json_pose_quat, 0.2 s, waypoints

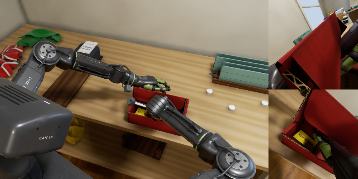R 499 -35 831, -17 0 -99, 95 25 -16, 30, tips 55 104 74, 26 144 96, -4 154 100, -17 144 100, -40 123 85. L 626 31 853, 11 -38 -92, -74 58 -34, 0, tips 54 -104 74, 20 -96 127, 4 -120 123, -14 -119 118, -34 -108 100. Base. Camera -11 -296 1618, 58 41 -71, 56 -83 -2
{"right": {"position": [0.499, -0.035, 0.831], "rotation": [0.069, -0.609, -0.789, 0.051], "gripper": 0.030, "thumb": [0.055, 0.104, 0.074], "index": [0.026, 0.144, 0.096], "middle": [-0.004, 0.154, 0.100], "ring": [-0.017, 0.144, 0.100], "little": [-0.040, 0.123, 0.085]}, "left": {"position": [0.626, 0.031, 0.853], "rotation": [0.028, 0.410, -0.889, 0.202], "gripper": 0.000, "thumb": [0.054, -0.104, 0.074], "index": [0.020, -0.096, 0.127], "middle": [0.004, -0.120, 0.123], "ring": [-0.014, -0.119, 0.118], "little": [-0.034, -0.108, 0.100]}, "base": [0.000, 0.000, 0.000]}

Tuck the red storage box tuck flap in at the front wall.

{"right": {"position": [0.498, -0.035, 0.829], "rotation": [0.075, -0.608, -0.789, 0.056], "gripper": 0.026, "thumb": [0.056, 0.103, 0.074], "middle": [0.012, 0.147, 0.109], "ring": [-0.017, 0.145, 0.097]}, "left": {"position": [0.624, 0.031, 0.852], "rotation": [0.029, 0.408, -0.890, 0.201], "gripper": 0.001, "thumb": [0.055, -0.104, 0.075], "index": [0.020, -0.091, 0.128], "ring": [-0.014, -0.118, 0.118], "little": [-0.034, -0.110, 0.098]}}
